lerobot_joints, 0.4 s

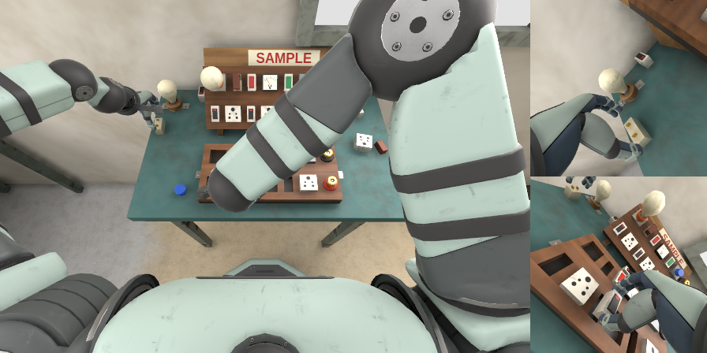R joints 133 -16 64 124 64 10 46, 371 41 66, 0 -1 -100, 100 -1 0, 38, tips 13 12 104, 20 63 105, 6 63 105, -9 36 47. L joints 118 53 48 98 45 14 -43, 572 324 54, 0 0 -100, -99 -11 0, 60, tips 13 -3 104, 20 -75 105, 5 -75 105, -8 -34 55. Torso joints 658. Base. Head 0 63. Camera 117 2 570, 45 0 -89, 0 -100 0
{"right_j1.pos": 132.6, "right_j2.pos": -15.8, "right_j3.pos": 64.1, "right_j4.pos": 123.9, "right_j5.pos": 64.4, "right_j6.pos": 9.8, "right_j7.pos": 46.3, "right_grip.pos": 48, "right_thumb_x.pos": 12.6, "right_thumb_y.pos": 12.5, "right_thumb_z.pos": 104.5, "right_index_x.pos": 20.0, "right_index_y.pos": 63.4, "right_index_z.pos": 105.4, "right_middle_x.pos": 6.0, "right_middle_y.pos": 63.5, "right_middle_z.pos": 105.0, "right_ring_x.pos": -9.0, "right_ring_y.pos": 35.7, "right_ring_z.pos": 47.0, "left_j1.pos": 118.0, "left_j2.pos": 52.8, "left_j3.pos": 48.4, "left_j4.pos": 97.8, "left_j5.pos": 44.6, "left_j6.pos": 14.1, "left_j7.pos": -42.6, "left_grip.pos": 74, "left_thumb_x.pos": 12.6, "left_thumb_y.pos": -2.9, "left_thumb_z.pos": 104.3, "left_index_x.pos": 19.6, "left_index_y.pos": -75.4, "left_index_z.pos": 105.0, "left_middle_x.pos": 5.2, "left_middle_y.pos": -75.5, "left_middle_z.pos": 105.1, "left_ring_x.pos": -8.2, "left_ring_y.pos": -33.9, "left_ring_z.pos": 55.2, "t1.pos": 657.6, "forward.pos": 0.0, "left.pos": 0.0, "turn_left.pos": 0.0, "pan.pos": 0.0, "tilt.pos": 63.0}

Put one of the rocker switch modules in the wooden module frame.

{"right_j1.pos": 131.7, "right_j2.pos": -16.6, "right_j3.pos": 63.4, "right_j4.pos": 124.0, "right_j5.pos": 64.1, "right_j6.pos": 11.0, "right_j7.pos": 47.4, "right_grip.pos": 29, "right_thumb_x.pos": 15.6, "right_thumb_y.pos": 37.5, "right_thumb_z.pos": 98.5, "right_index_x.pos": 18.5, "right_index_y.pos": 50.8, "right_index_z.pos": 102.1, "right_middle_x.pos": 5.0, "right_middle_y.pos": 50.5, "right_middle_z.pos": 102.0, "right_ring_x.pos": -9.0, "right_ring_y.pos": 35.8, "right_ring_z.pos": 46.9, "left_j1.pos": 118.0, "left_j2.pos": 52.7, "left_j3.pos": 48.4, "left_j4.pos": 97.8, "left_j5.pos": 44.6, "left_j6.pos": 14.1, "left_j7.pos": -42.6, "left_grip.pos": 75, "left_thumb_x.pos": 12.6, "left_thumb_y.pos": -2.7, "left_thumb_z.pos": 104.3, "left_index_x.pos": 19.6, "left_index_y.pos": -75.6, "left_index_z.pos": 105.0, "left_middle_x.pos": 5.2, "left_middle_y.pos": -75.3, "left_middle_z.pos": 105.1, "left_ring_x.pos": -8.2, "left_ring_y.pos": -34.0, "left_ring_z.pos": 54.5, "t1.pos": 657.6, "forward.pos": 0.0, "left.pos": -0.1, "turn_left.pos": 0.0, "pan.pos": 0.0, "tilt.pos": 63.0}
